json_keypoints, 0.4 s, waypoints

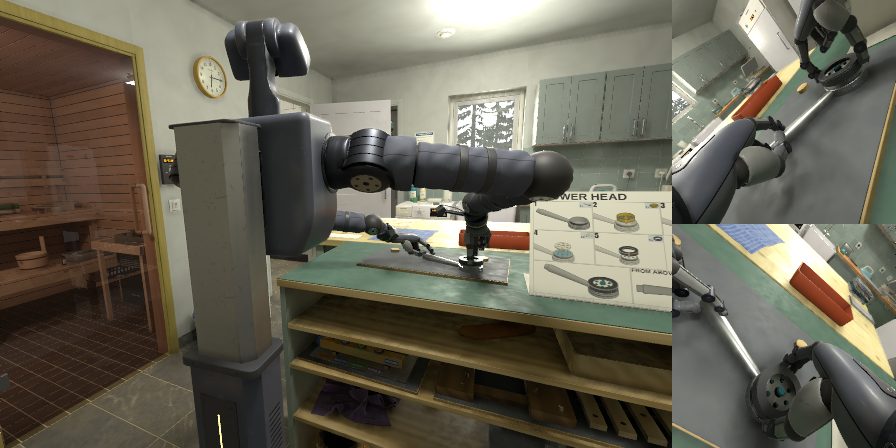R 527 -448 51, 0 0 -100, 99 -14 0, 67, tips 14 5 124, 24 88 126, 6 87 125, -10 43 56, -22 42 51. L 579 -268 18, 23 -28 -93, -59 72 -36, 0, tips 33 -78 95, 29 -111 121, 5 -40 64, -10 -38 59, -22 -37 55. Base. Camera -569 -385 345, 92 34 -16, 34 -94 -3
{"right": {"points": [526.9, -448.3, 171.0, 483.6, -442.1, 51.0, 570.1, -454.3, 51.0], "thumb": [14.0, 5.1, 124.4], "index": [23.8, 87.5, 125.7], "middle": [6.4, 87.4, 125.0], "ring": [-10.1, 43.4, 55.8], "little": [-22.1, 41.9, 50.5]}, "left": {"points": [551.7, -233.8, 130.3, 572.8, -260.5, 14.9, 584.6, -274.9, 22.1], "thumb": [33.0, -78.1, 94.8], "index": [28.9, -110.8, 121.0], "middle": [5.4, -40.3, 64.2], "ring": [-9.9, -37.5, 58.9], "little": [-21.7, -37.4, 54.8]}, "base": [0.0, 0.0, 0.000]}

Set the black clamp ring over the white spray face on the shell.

{"right": {"points": [528.0, -449.5, 168.7, 505.7, -420.3, 48.8, 549.2, -478.7, 48.6], "thumb": [15.5, 27.6, 122.7], "index": [22.6, 76.5, 125.6], "middle": [6.3, 76.2, 123.4], "ring": [-10.3, 43.7, 55.6], "little": [-21.6, 41.5, 50.8]}, "left": {"points": [552.8, -234.5, 126.7, 573.0, -259.5, 10.7, 584.9, -274.0, 17.6], "thumb": [32.9, -78.0, 94.8], "index": [28.9, -101.9, 124.0], "middle": [5.4, -40.3, 64.1], "ring": [-9.9, -37.6, 58.8], "little": [-21.4, -37.5, 54.7]}, "base": [0.1, 0.0, 0.000]}
